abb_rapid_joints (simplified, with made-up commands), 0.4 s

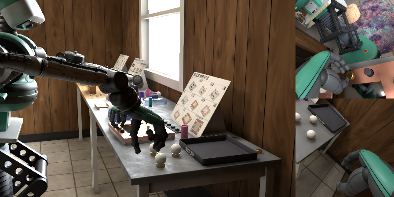R joints 44 104 -47 125 79 -40 24, 439 -369 913, 0 0 -100, 99 17 0, 43, tips 15 18 124, 24 76 126, 6 76 125, -10 40 66, -21 39 60. L joints 90 39 -99 69 119 -97 -129, 480 219 818, 1 -1 -100, 92 40 0, 14, tips 10 -36 121, 24 -66 125, 6 -65 125, -10 -41 63, -21 -39 56. Torso joints 226. Base. Camera 189 -1207 1222, 28 94 -19, 96 -29 -1
T_ROB_R: MoveAbsJ [44.1,103.8,-47.5,124.9,78.8,-39.5,23.7], v10, fine, tool0;
T_ROB_R: g_MoveTo 43.5;
T_ROB_R: Set_thumb [14.5,17.6,124.3];
T_ROB_R: Set_index [23.7,76.2,125.7];
T_ROB_R: Set_middle [6.5,75.9,125.2];
T_ROB_R: Set_ring [-9.9,40.2,65.7];
T_ROB_R: Set_little [-21.1,38.7,60.1];
T_ROB_L: MoveAbsJ [90.0,39.5,-99.0,69.0,118.8,-96.7,-128.7], v10, fine, tool0;
T_ROB_L: g_MoveTo 14.3;
T_ROB_L: Set_thumb [9.9,-36.0,121.2];
T_ROB_L: Set_index [23.8,-65.9,125.1];
T_ROB_L: Set_middle [6.3,-64.9,124.8];
T_ROB_L: Set_ring [-9.7,-40.9,62.7];
T_ROB_L: Set_little [-21.0,-39.2,55.8];
Set_torso [225.5];
Set_base [0.0,0.0,0.0];

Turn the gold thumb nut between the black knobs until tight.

T_ROB_R: MoveAbsJ [44.1,103.9,-47.5,124.9,78.8,-39.5,23.7], v10, fine, tool0;
T_ROB_R: g_MoveTo 43.2;
T_ROB_R: Set_thumb [14.6,17.4,124.6];
T_ROB_R: Set_index [23.6,76.2,125.7];
T_ROB_R: Set_middle [6.5,76.2,125.6];
T_ROB_R: Set_ring [-9.9,40.1,65.1];
T_ROB_R: Set_little [-20.8,38.6,60.0];
T_ROB_L: MoveAbsJ [89.9,39.6,-99.3,69.0,118.5,-96.4,-128.5], v20, fine, tool0;
T_ROB_L: g_MoveTo 34.3;
T_ROB_L: Set_thumb [15.7,-22.0,125.0];
T_ROB_L: Set_index [23.8,-69.9,125.1];
T_ROB_L: Set_middle [6.3,-70.0,125.6];
T_ROB_L: Set_ring [-9.7,-40.9,64.7];
T_ROB_L: Set_little [-20.9,-38.9,59.8];
